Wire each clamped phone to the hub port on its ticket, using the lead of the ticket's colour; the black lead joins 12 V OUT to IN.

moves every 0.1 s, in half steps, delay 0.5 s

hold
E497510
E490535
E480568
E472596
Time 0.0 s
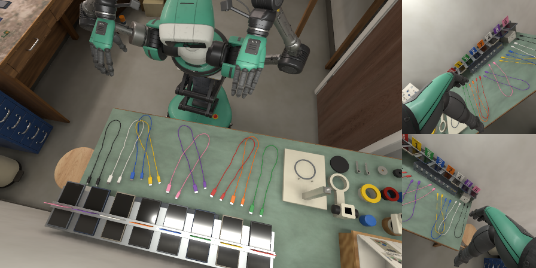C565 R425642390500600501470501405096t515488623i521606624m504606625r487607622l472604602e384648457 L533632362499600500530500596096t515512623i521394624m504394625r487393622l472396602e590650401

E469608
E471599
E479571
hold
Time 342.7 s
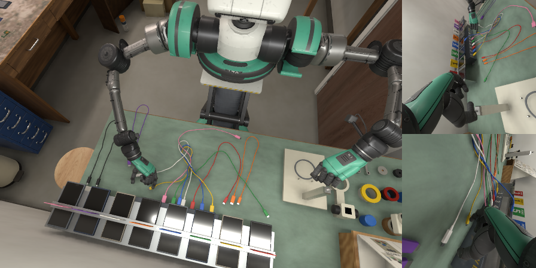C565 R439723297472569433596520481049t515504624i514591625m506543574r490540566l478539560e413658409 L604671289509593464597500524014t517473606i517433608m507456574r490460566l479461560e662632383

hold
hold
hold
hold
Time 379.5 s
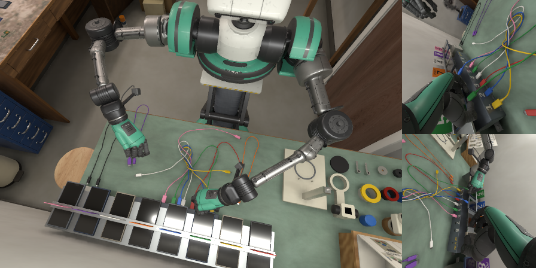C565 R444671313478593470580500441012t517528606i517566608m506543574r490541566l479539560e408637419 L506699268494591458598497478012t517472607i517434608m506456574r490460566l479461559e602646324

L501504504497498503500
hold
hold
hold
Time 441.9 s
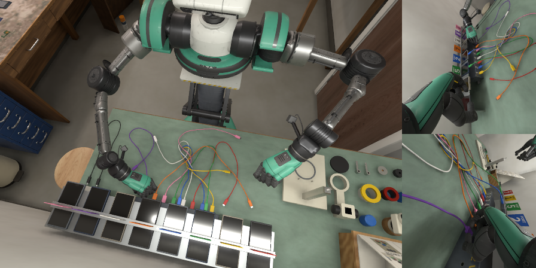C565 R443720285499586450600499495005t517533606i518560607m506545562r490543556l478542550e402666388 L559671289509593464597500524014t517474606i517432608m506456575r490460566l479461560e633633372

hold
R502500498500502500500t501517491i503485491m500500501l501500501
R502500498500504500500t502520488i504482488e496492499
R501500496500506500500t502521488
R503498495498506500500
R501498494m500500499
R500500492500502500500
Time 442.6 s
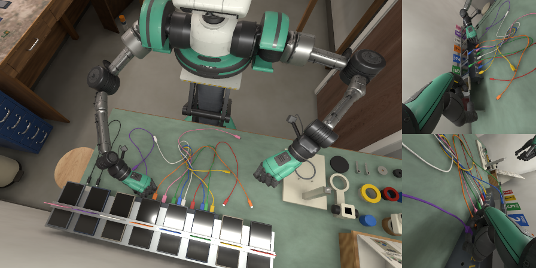C565 R443720285499586450600499495005t517533606i518560607m506545562r490543556l478542550e402666388 L559671289509593464597500524014t517474606i517432608m506456575r490460566l479461560e633633372

R498500490500502500500
R498500490
R498500490
R498500490
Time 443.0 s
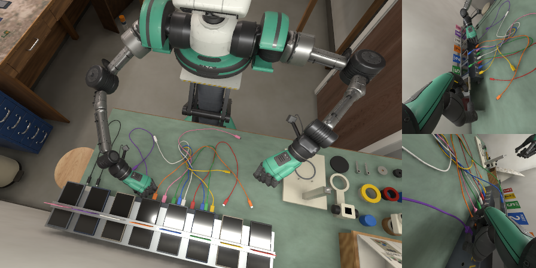C565 R443720285497586449600499491004t517533606i519560607m506545563r490543556l478542551e401665388 L559671289509593464597500524014t517474606i517432608m506456575r490460566l479461560e633633372

hold
hold
R498500492t501511495i502490495
R499500494t499500500i500499500
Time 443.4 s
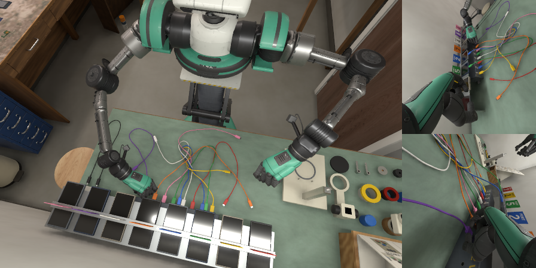C565 R443720285496586449600499490004t517533606i519560607m506545562r490543556l478542551e402665388 L559671289509593464597500524014t517474606i517432608m506456575r490460566l479461560e633633372

R500500498t500499500i500501500
R500500502t499498500i499502500
R502500508t500498500
R503500514i500502500
R502502518500504500500t500499500
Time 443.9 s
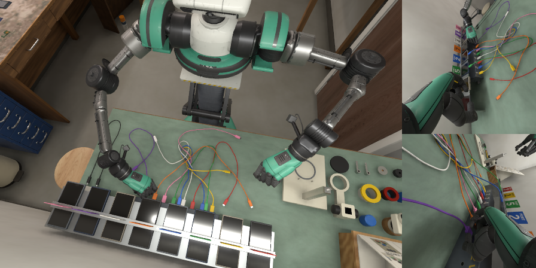C565 R443720284496586449600499490004t517533606i519560607m506545562r490543556l478542551e402665388 L559671289509593464597500524014t517474606i517432608m506456575r490460566l479461560e633633372

R502502520500508498500i500501500
R502504518502512498500m500499503r500499502l500499501
R501506512502514498500m500499505r500500503
R501502506500510498500i499501501m500500506r500499503l500498505
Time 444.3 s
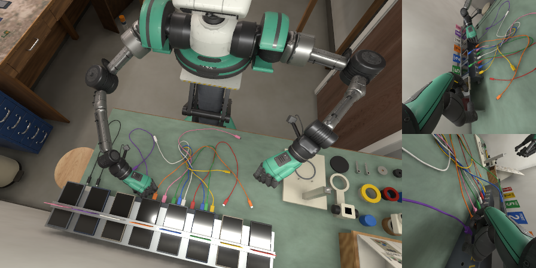C565 R443720285496586449600499490007t517531606i519562607m506545562r490543556l478542551e401665388 L559671289509593464597500524014t517474606i517432608m506456575r490460566l479461560e633633372

Rt501500500m500500506r500498507l500499504
Rm500500506
R500500500m500499505r500500503l500500502
Rr500500502
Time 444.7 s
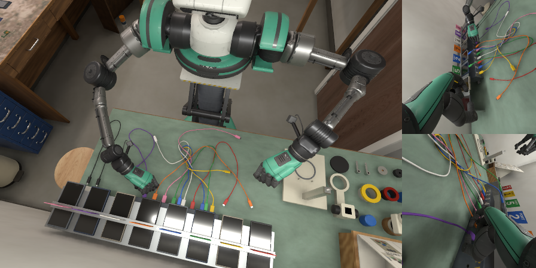C565 R443721289493586450599498483008t517530606i519563607m506544564r490543557l478541552e399665392 L559671289509593464597500524014t517474606i517432608m506456575r490460566l479461560e633633372

Rr500500502l501500502
Rt500503500i500497500r500499502l501499503
R496500501t500505500i501495500
R492502502i501495500
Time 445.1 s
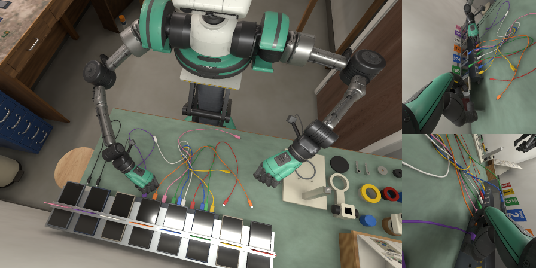C565 R443721289492586450598497480009t517530606i518564608m506544572r490541564l478540556e398665394 L559671289509593464597500524014t517474606i517432608m506456575r490460566l479461560e633633372

R490502502i501495500
Ri500497500
R496500501t500501500
Rt500498500
R500500498t500503498i501494497m500501499r500500499l500500499
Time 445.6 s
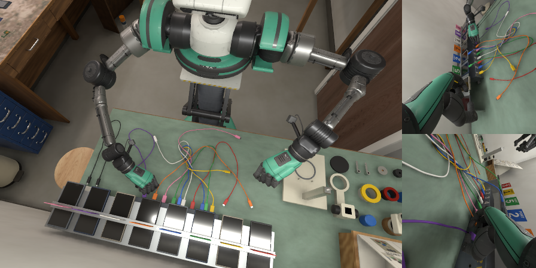C565 R443721290492586450598497481005t518533606i518562608m507543574r490540566l479539559e398665394 L559671289509593464597500524014t517474606i517432608m506456575r490460566l479461560e633633372

Rt500501500i500500499m500501501r500500501l500501500
R501500496t501504498i501496498m500501500r500500499
R503498493t500501501i500503501m500500501r500500501l500500501
R506498490i499502501
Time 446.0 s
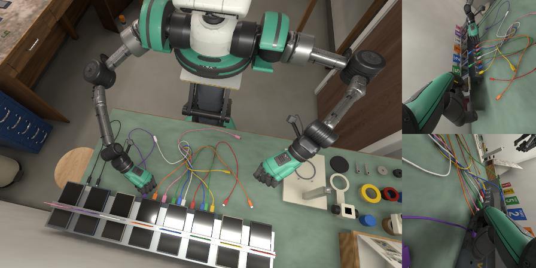C565 R442722290493586450598497481000t518535606i519557608m506543574r490540566l479539560e398665394 L559671289509593464597500524014t517474606i517432608m506456575r490460566l479461560e633633372

R506498489i499503501
R503498485i499503502
R500498482
R497498478i499503503
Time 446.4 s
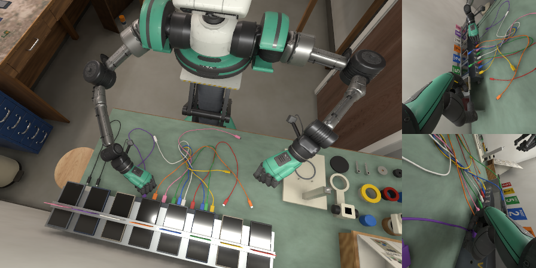C565 R442722289492586450598497480000t518536606i519555607m507544574r490540566l479539559e398665394 L559671289509593464597500524014t517474606i517432608m506456575r490460566l479461560e633633372

R495496477t498500501
R493496479
R492496481i498503503
R491496479t498500500i498503504
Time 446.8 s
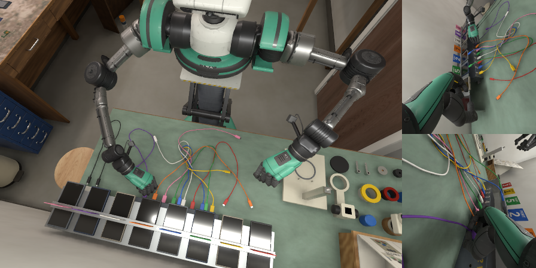C565 R443722288493586450598497481000t518537606i519556606m507544574r490540566l478539560e399665392 L559671289509593464597500524014t517474606i517432608m506456575r490460566l479461560e633633372

hold
Rt497500500i498504504
Rt497500500
Ri498505505
